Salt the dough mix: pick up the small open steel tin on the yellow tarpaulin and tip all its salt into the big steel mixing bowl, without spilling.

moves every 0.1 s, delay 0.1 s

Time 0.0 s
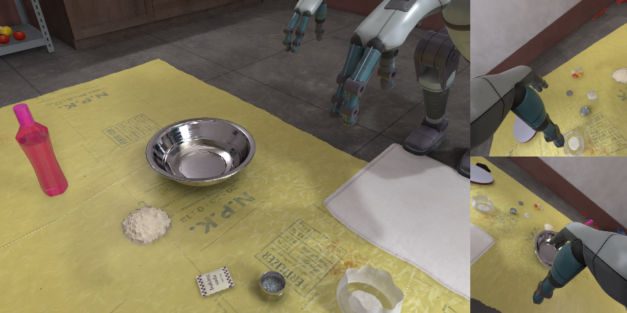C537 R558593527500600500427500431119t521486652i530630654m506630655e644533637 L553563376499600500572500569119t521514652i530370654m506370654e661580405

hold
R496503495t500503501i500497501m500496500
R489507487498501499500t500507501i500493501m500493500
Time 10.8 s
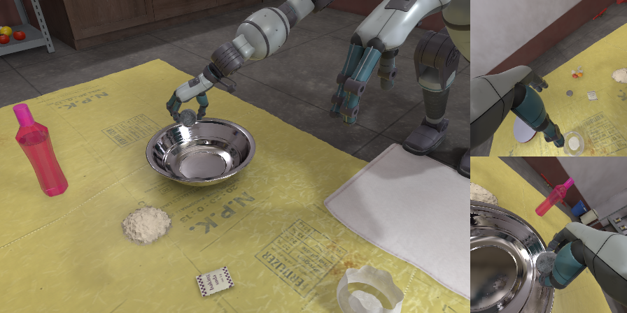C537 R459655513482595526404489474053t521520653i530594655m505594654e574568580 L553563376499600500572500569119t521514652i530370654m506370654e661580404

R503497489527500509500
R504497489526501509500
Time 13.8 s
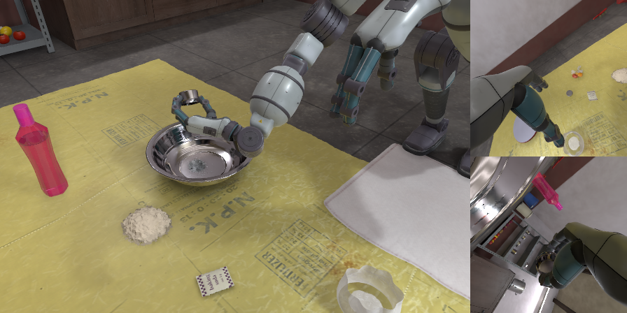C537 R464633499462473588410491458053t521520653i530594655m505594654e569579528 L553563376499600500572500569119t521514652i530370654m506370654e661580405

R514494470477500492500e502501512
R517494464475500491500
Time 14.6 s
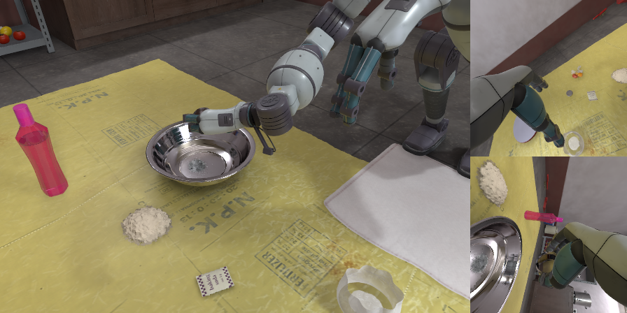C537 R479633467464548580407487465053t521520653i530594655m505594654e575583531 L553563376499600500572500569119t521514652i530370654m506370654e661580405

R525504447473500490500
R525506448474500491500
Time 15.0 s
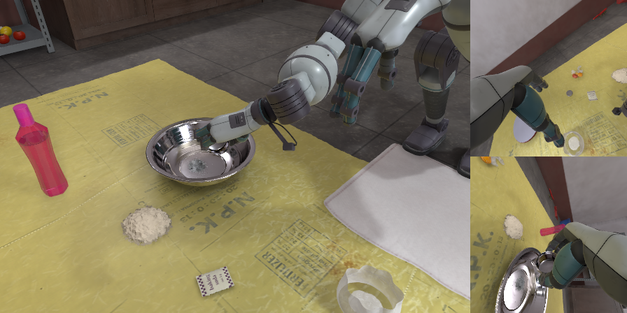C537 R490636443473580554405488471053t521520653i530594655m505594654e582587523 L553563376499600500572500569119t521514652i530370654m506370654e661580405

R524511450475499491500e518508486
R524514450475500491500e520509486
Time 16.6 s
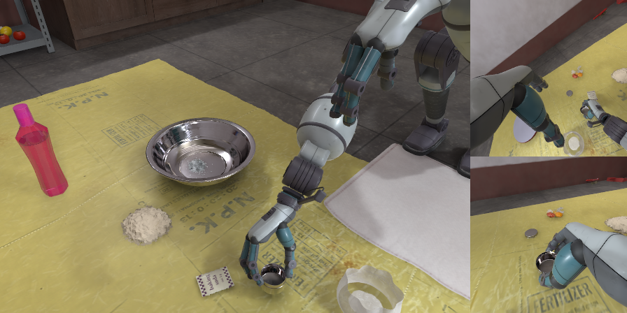C537 R523684373514581443403500477053t521520653i530594655m505594654e596589497 L553563376499600500572500569119t521514652i530370654m506370654e661580405

R501510500
hold
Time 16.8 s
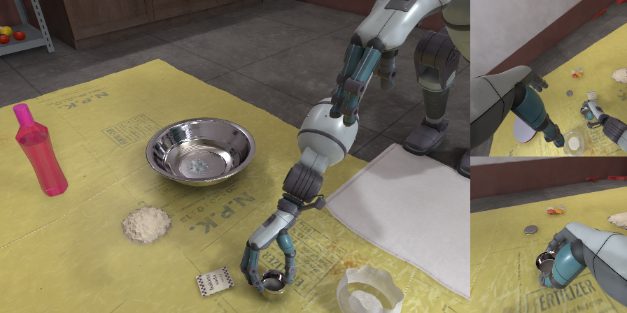C537 R524688372514581443403500477053t521520653i530594655m505594654e596588492 L553563376499600500572500569119t521514652i530370654m506370654e661580405

hold
hold
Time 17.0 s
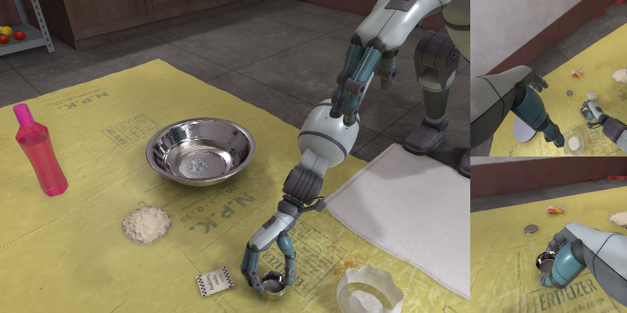C537 R524689372513581443403500477053t521520653i530594655m505594654e596588492 L554563376499600500572500569119t521514652i530370654m506370654e661580405

R500501500
Rt501510499i500494499m500496499
Rt499500500i500500501m500499500
Rt500499500i500501500m500501500
hold
Rt500499500i500501500m500501500
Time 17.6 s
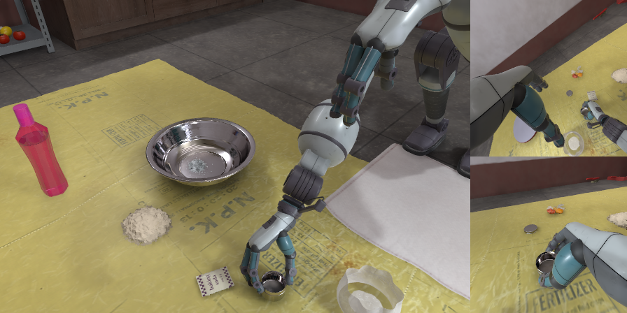C537 R524689372513581443403500477057t522517653i530595655m505595654e596588491 L553563376499600500572500569119t521514652i530370654m506370654e661580405

Ri500501500m500501500
Rt500496500i500505500m500506500
Rt500493500i500508500m500509500
R500500500499500500500t500491500i500511500m500511500
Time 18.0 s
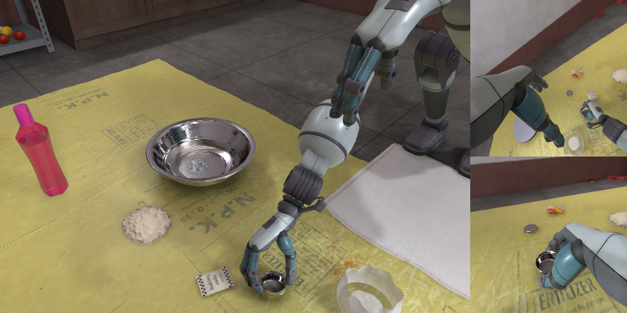C537 R524689372513581443403500477060t521516653i530597655m505597654e596588491 L553563376499600500572500569119t521514652i530370654m506370654e661580405

Rt500490500i500511500m501511500
R500500500t500492500i499509500m501509500
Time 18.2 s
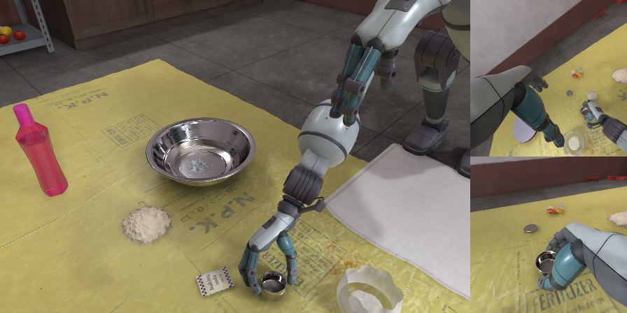C537 R524689372513581443403500477073t521511653i530604655m505604654e596588491 L553563376499600500572500569119t521514652i530370654m506370654e661580405

hold
hold
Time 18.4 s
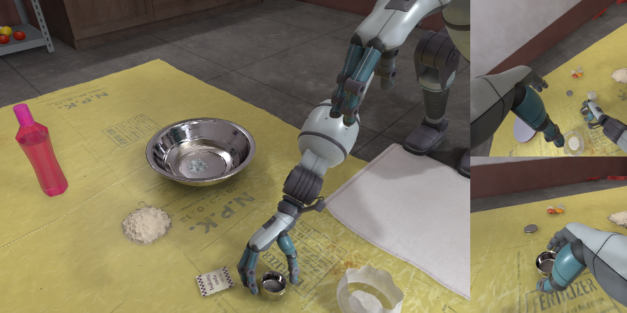C537 R524689372513581442403500477085t521505653i530611655m506611654e596588491 L553563376499600500572500569119t521514652i530370654m506370654e661580405

hold
R499495502
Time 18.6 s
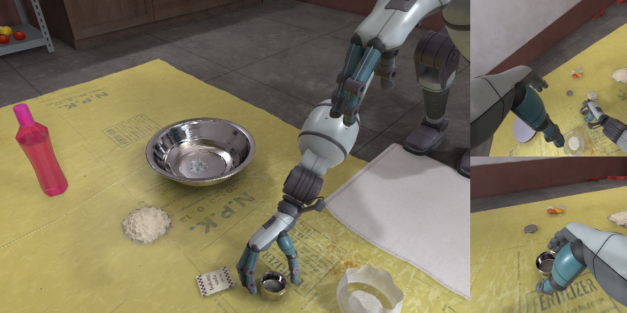C537 R524689372513581442403500477090t521503653i529613655m506613654e596588491 L553563376499600500572500569119t521514652i530370654m506370654e661580405

R498486506
R496476512
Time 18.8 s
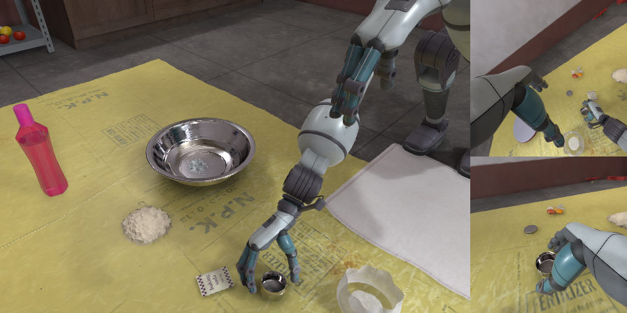C537 R523688373513581442403500478090t521503653i529613655m506613654e596588492 L553563376499600500572500569119t521514652i530370654m506370654e661580405

R496465516
R495457519
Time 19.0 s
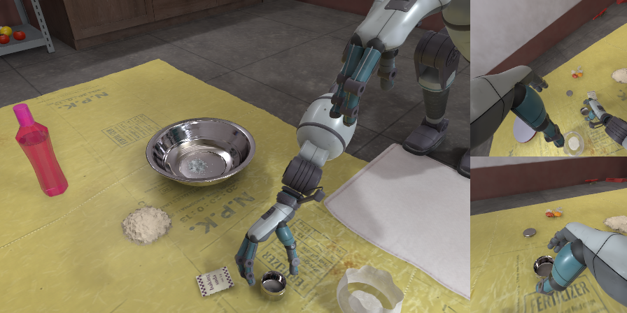C537 R522682376513581443403500478090t521503653i529613655m506613654e596590499 L553563376499600500572500569119t521514652i530370654m506370654e661580405

R496452522
R496452522e489501545
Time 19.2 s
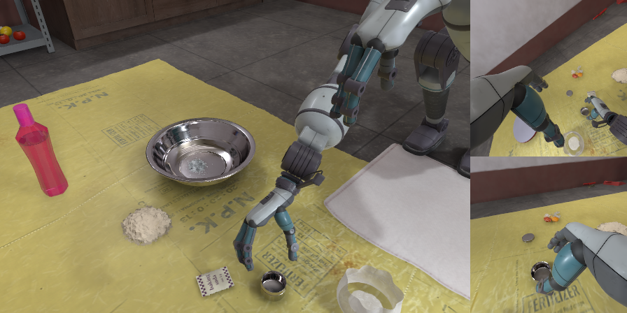C537 R521672380513581443402500478090t521503653i529613655m506613654e596592509 L553563376499600500572500569119t521514652i530370654m506370654e661580405

R496456520e487498538
R496462516e488496529
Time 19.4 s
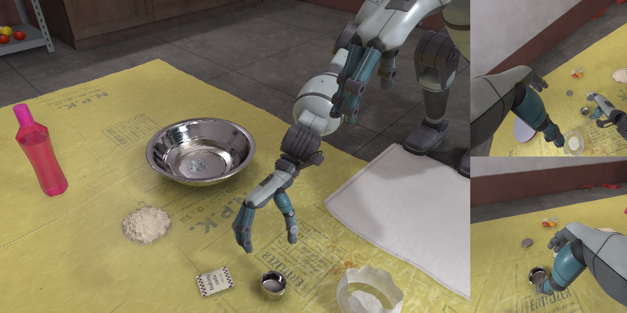C537 R521662385513581443402499478090t521503653i529613655m506613654e594593518 L553563376499600500572500569119t521514652i530370654m506370654e661580405

R497471514
R497480509
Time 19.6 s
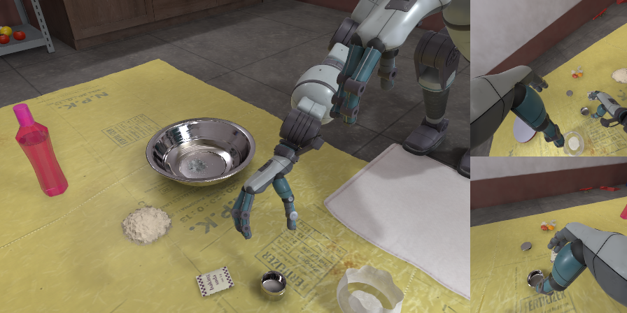C537 R520654388513581443402500478090t521503653i529613655m506613654e592592525 L553563376499600500572500569119t521514652i530370654m506370654e661580405

R499492504
hold
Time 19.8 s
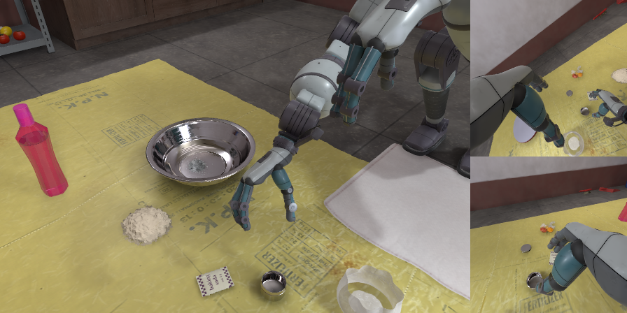C537 R520651390513581442403500478090t521503653i529613655m506613654e591592528 L553563376499600500572500569119t521514652i530370654m506370654e661580405

hold
hold
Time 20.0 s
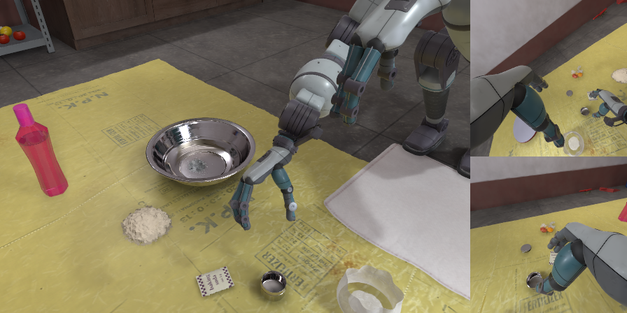C537 R520651390513581442403500478090t521503653i529613655m506613654e591591529 L553563376499600500572500569119t521514652i530370654m506370654e661580405

hold
hold
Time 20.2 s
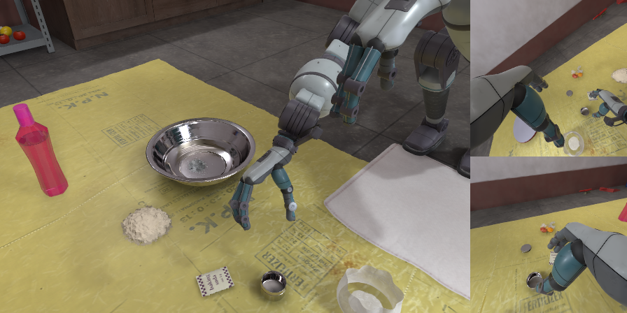C537 R520651390513581442403500477090t521503653i529613655m506613654e591591529 L553563376499600500572500569119t521514652i530370654m506370654e661580405

hold
hold
